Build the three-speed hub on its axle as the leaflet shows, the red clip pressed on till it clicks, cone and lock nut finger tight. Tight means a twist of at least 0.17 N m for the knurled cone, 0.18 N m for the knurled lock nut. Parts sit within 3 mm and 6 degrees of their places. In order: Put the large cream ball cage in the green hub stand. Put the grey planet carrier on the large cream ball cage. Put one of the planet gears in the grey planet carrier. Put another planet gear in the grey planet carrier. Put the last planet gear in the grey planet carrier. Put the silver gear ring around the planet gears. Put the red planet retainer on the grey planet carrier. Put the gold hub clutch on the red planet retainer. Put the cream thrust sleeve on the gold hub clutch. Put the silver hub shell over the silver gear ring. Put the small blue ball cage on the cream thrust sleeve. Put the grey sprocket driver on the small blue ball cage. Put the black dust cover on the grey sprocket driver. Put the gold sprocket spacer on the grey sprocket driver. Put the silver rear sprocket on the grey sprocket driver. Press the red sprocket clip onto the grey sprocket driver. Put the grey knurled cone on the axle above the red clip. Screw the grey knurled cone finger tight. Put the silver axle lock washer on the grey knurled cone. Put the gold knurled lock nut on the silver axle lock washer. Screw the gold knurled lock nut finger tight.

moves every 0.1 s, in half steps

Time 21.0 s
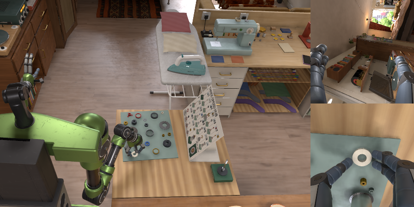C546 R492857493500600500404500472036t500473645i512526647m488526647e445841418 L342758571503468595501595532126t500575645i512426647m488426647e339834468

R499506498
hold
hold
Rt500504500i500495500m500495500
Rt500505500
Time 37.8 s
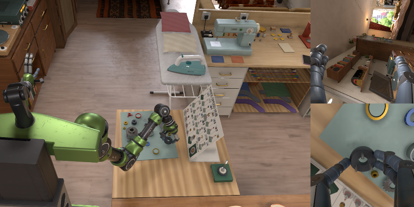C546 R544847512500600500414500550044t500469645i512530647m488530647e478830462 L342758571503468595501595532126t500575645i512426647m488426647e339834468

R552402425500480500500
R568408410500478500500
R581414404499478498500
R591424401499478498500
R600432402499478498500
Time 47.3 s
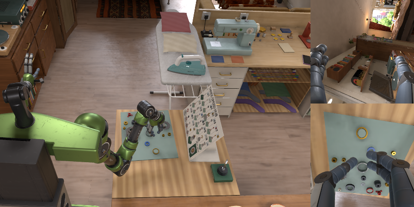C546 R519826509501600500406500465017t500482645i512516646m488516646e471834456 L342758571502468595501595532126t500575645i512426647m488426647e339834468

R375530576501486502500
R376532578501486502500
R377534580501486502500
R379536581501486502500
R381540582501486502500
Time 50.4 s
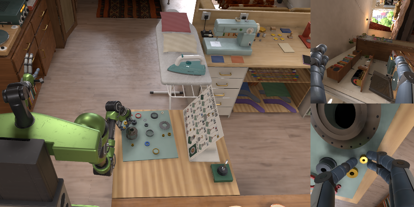C546 R473858543500600500416500446017t500482645i512516646m488516646e451838455 L342758571503468595501595532126t500575645i512426647m488426647e339834468

R499508498
hold
hold
Rt500504500i500497500m500496500
Rt500505500i500496500
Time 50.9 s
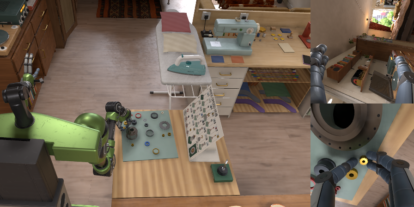C546 R473859543500600500416500446014t500484645i512515646m488514646e451838454 L342758570503468595501595532126t500575645i512426647m488426647e339834468

Ri500496500m500496500
Rt500505500i500496500m500495500
Rt500505500i500496500
Rt500505500i500496500m500495500
Rt500501500i500499500m500499500
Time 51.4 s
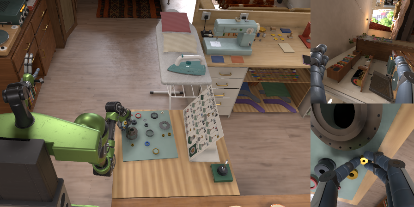C546 R473859543500600500416500446005t500488646i512511647m488510647e451838454 L342758570503468595501595532126t500575645i512426647m488426647e339834468

Rt500504498i500497499m500497499
Rm500497498
Rt500506497i500496498m500495498
Rt500505498
hold
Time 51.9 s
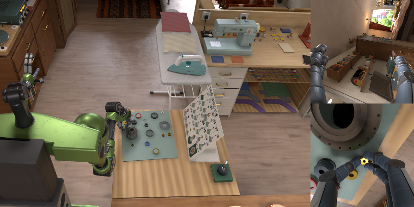C546 R473859543500600500416500446003t500490645i512510646m488509646e451838454 L342758570503468595501595532126t500575645i512426647m488426647e339834468

hold
R502488499
R500476500
R501460504
R503446508
R515430517502500499500
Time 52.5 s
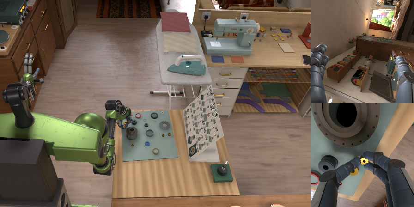C546 R473855543500600500416500446003t500490645i512510646m488509647e451837456 L342758571503468595501595532126t500575645i512426647m488426647e339834468

R531416522506500498500
R562408517512500496500
R590408504520500493500
R613414485529502489500
R625424468535504484500
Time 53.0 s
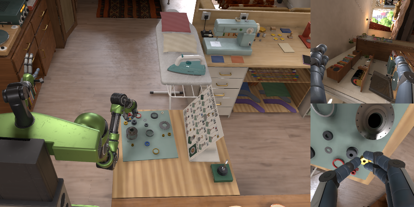C546 R485839546503600509416507446003t500490645i512510646m488509647e455834462 L342758571503468595501595532126t500575645i512426647m488426647e339834468

R629436453545516480500
R629446443551530478500
R618456441554550483500
R603464444555564490500
R583472451552574499500
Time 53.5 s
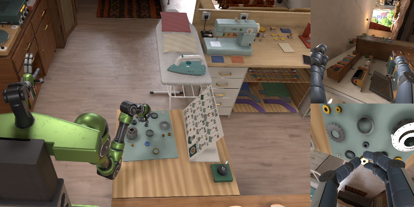C546 R509829538518591537409530471003t500490645i512510646m488509647e458838450 L342758570503468595501595532126t500575645i512426647m488426647e339834468

R568478458550580508500
R559482462551580515500
R553484464551580519500
R550486466554578523500
R547488466555578524500
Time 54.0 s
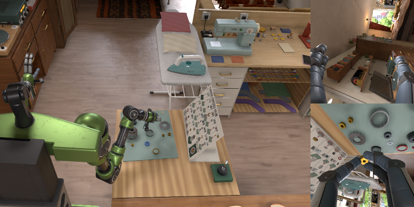C546 R521825531534579552407521529003t500490645i512510646m488509647e457839446 L342758571503468595501595532126t500575645i512426647m488426647e339834468

R545488467554576527500
R544490468557574530500
R542490469558572532500
R540490470561568532500
R539490469562566534500
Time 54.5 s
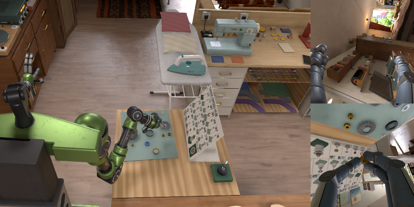C546 R529823526547565560431485571003t500490645i512510646m488509647e459839447 L342758571503468595501595532126t500575645i512426647m488426647e339834468

R541490468565564534500
R541490468565562534500
R541492468568560535500
R539492469569558536500
R538492467570554538500
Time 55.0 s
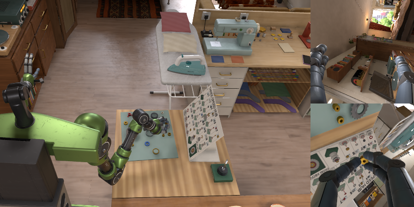C546 R537821520559550564470440575003t500490645i512510646m488509647e462839445 L342758571503468595501595532126t500575645i512426647m488426647e339834468

R540490466571552540500
R540492466572550541500
R540492466572550544500
R540492466571548547500
R540490466568546549500
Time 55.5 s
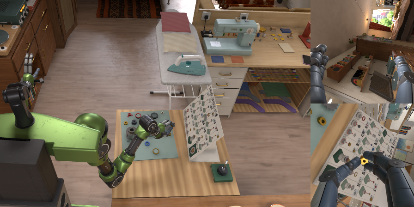C546 R545820514568538563512410541003t500490645i512510646m488509647e463839441 L342758570503468595501595532126t500575645i512426647m488426647e339834468

R540490466568546552500
R540490466566546556500
R537490466560544555500
R528492474543532543500
R515494484
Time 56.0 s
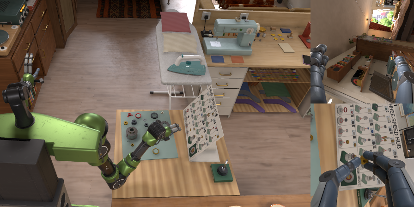C546 R553818508573538557549413495003t500490645i512510646m488509647e468839440 L342758570503468595501595532126t500575645i512426647m488426647e339834468

R507496492511508512500
hold
hold
hold
R509496489516514518500
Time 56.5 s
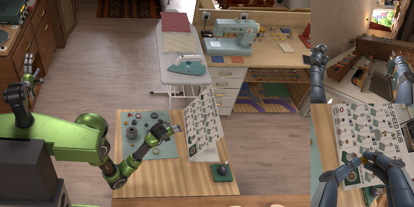C546 R554818508573539557553416489003t500490645i512510646m488509647e469839440 L342758571503468595501595532126t500575645i512426647m488426647e339834468

R522494479530528538500
R532490472545542554500
R538490467549548561500
R538488467552552561500
R537490466552554561500
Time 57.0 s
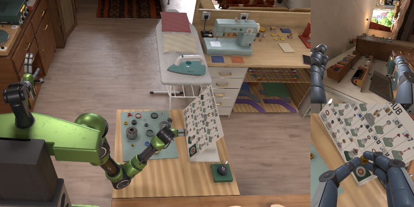C546 R560817503572549549569446452003t500490645i512510646m488509647e474837439 L342758570503468595501595532126t500575645i512426647m488426647e339834468

R537490466554556560500
R537490466552558558500
R537490466553560555500
R537490466552562554500
R537490466551564552500
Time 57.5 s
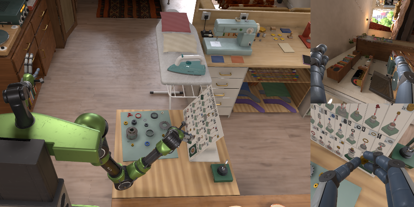C546 R568816496568561540554494416003t500490645i512510646m488509647e478836437 L342758570503468595501595532126t500575645i512426647m488426647e339834468

R537490466549566551500
R538490464548568549500
R538490464550570548500
R538490464549570546500
R539490462546572546500
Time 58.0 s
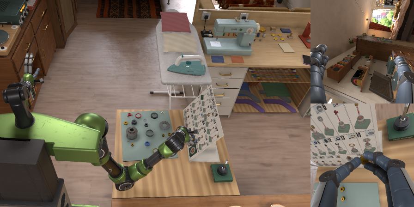C546 R575815490562572531508533406003t500490645i512510646m488509647e479836436 L342758571503468595501595532126t500575645i512426647m488426647e339834468

R540490460543574543500
R542490459542576544500
R545490457541578542500
R552488452536580543500
R564486441529580543500
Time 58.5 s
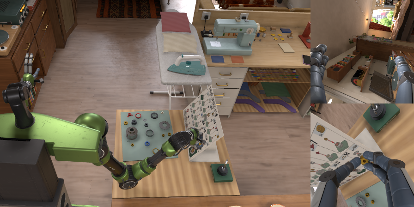C546 R584814482552582522452550427003t500490645i512510646m488509647e484834437 L342758571503468595501595532126t500575645i512426647m488426647e339834468

R578484431520576545500
R594484419505562548500
R608484411495544551500
R617484409486526552500
R622488413485514553500
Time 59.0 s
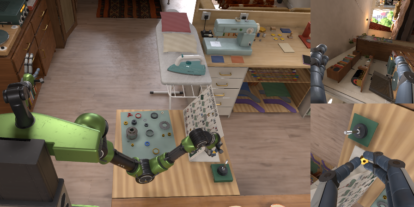C546 R603812466529595508418529450003t500490645i512510646m488509647e505822440 L342758571503468595501595532126t500575645i512426647m488426647e339834468

R618496431484506549500
R607510449487502544500
R586528472492500533500
R562546487495500524500
R539562496496500515500
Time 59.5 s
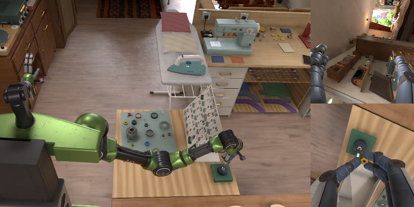C546 R621816459503600501413503451003t500490645i512510646m488509647e526799438 L342758570503468595501595532126t500575645i512426647m488426647e339834468

R522574499
R510578500
R503582500
R499582498500500500500
R498578501
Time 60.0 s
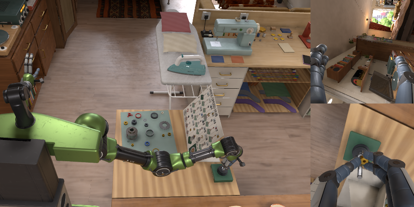C546 R623832459500600500413500451003t500490645i512510646m488509647e526800438 L342758571503468595501595532126t500575645i512426647m488426647e339834468

R497570510
R499556518
R497536517
hold
R496508505
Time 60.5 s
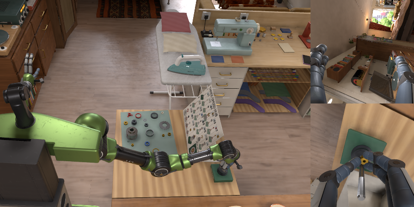C546 R623841461500600500413500451003t500490645i512510646m488509647e524802439 L342758571503468595501595532126t500575645i512426647m488426647e339834468

hold
hold
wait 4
R496496498
hold
hold
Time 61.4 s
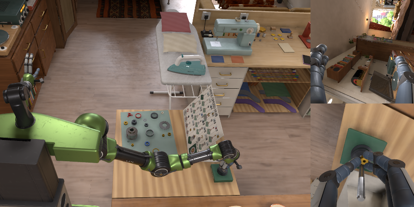C546 R623841462500600500413500451003t500490645i512510646m488509647e524803439 L342758570503468595501595532126t500575645i512426647m488426647e339834468

hold
R499498498499500506500
R499500498500500510500
R499502498498500511500
R499506498
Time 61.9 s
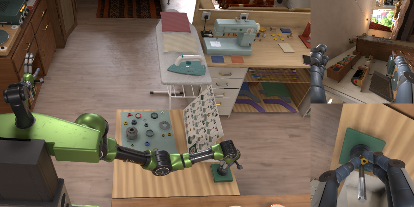C546 R623841462496600499413496451003t500490645i512510646m488509647e525800439 L342758570503468595501595532126t500575645i512426647m488426647e339834468

R499506498
R497508500
R497510500
R497514500
R499516498
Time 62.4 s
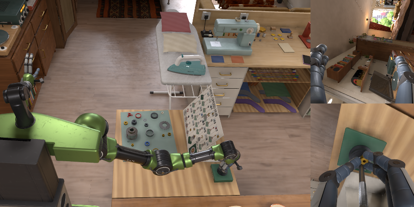C546 R623844462495600499413495451003t500490645i512510646m488509647e526800440 L342758571503468595501595532126t500575645i512426647m488426647e339834468

R499516498
hold
hold
hold
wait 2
Rt500503499i500497499m500497499
